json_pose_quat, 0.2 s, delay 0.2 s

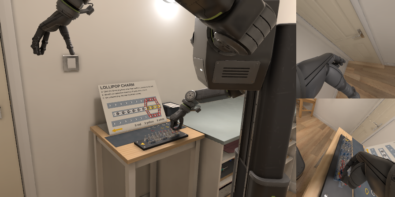R 161 -373 40, 0 0 -100, 93 37 0, 0, tips 14 36 92, 16 44 92, 6 38 53, -8 36 47, -18 35 43. L 569 71 460, 0 0 -100, -100 0 0, 81, tips 13 10 103, 18 -89 104, 3 -89 105, -11 -90 102, -24 -88 86. Base. Camera 238 682 466, 7 -97 -23, -100 -8 1
{"right": {"position": [0.161, -0.373, 0.040], "rotation": [0.001, -0.563, -0.826, 0.001], "gripper": 0.000, "thumb": [0.014, 0.036, 0.092], "index": [0.016, 0.044, 0.092], "middle": [0.006, 0.038, 0.053], "ring": [-0.008, 0.036, 0.047], "little": [-0.018, 0.035, 0.043]}, "left": {"position": [0.569, 0.071, 0.460], "rotation": [0.000, 0.707, -0.707, -0.001], "gripper": 0.081, "thumb": [0.013, 0.010, 0.103], "index": [0.018, -0.089, 0.104], "middle": [0.003, -0.089, 0.105], "ring": [-0.011, -0.090, 0.102], "little": [-0.024, -0.088, 0.086]}, "base": [0.000, 0.000, 0.000]}

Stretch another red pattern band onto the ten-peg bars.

{"right": {"position": [0.156, -0.371, 0.045], "rotation": [-0.001, -0.444, -0.896, 0.000], "thumb": [0.015, 0.043, 0.087], "index": [0.018, 0.037, 0.089]}, "left": {"position": [0.569, 0.071, 0.461], "rotation": [0.000, 0.707, -0.707, -0.002]}}
